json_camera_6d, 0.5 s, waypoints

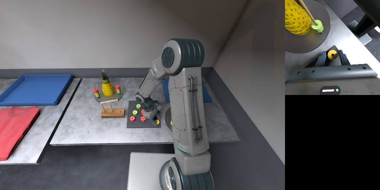R 97 175 753, 43 77 47, -53 64 -56, 43. Base. Camera 715, 0 -67 -75
{"arm": {"position": [0.097, 0.175, 0.753], "rotation": [0.731, 0.008, -0.682, -0.531, 0.635, -0.561], "gripper": 0.043}, "base": [0.000, 0.000, 0.000]}

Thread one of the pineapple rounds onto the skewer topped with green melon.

{"arm": {"position": [0.097, 0.178, 0.756], "rotation": [0.733, 0.010, -0.681, -0.530, 0.637, -0.561], "gripper": 0.025}, "base": [0.000, 0.000, 0.000]}
